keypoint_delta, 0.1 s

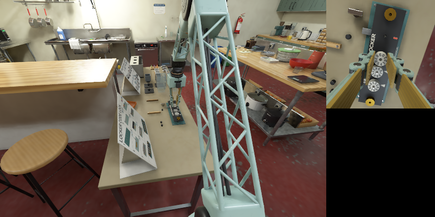R 94 600 896, 0 100 0, 98 0 22, 29. Base. Head -31 36. Camera 680, 0 59 81, 100 0 0

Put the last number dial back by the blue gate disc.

R500510500528501506472500494 B500500500
